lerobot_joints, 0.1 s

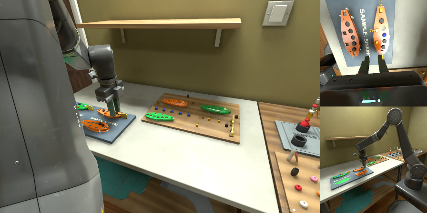R joints -39 35 82 0 63 -50, 492 268 69, 0 0 -100, 100 -1 0, 24. Torso joints 338. Base. Camera 67 -121 421, 78 34 -53, 38 -93 -3
{"j1.pos": -39.1, "j2.pos": 34.9, "j3.pos": 81.9, "j4.pos": -0.1, "j5.pos": 63.2, "j6.pos": -50.3, "grip.pos": 21, "t1.pos": 337.8, "forward.pos": 0.0, "left.pos": 0.0, "turn_left.pos": 0.0}

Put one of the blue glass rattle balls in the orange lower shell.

{"j1.pos": -32.4, "j2.pos": 37.7, "j3.pos": 77.2, "j4.pos": -0.3, "j5.pos": 65.1, "j6.pos": -57.0, "grip.pos": 21, "t1.pos": 337.8, "forward.pos": -0.1, "left.pos": 0.0, "turn_left.pos": 0.0}
